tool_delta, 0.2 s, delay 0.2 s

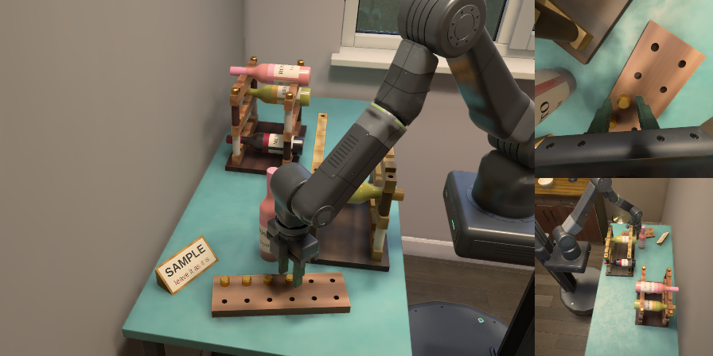R 56 713 708, 0 100 0, 60 0 -80, 36. Base. Camera 757, 1 55 83, 100 -1 0

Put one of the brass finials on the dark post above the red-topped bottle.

R500500508500500500464 B500500500
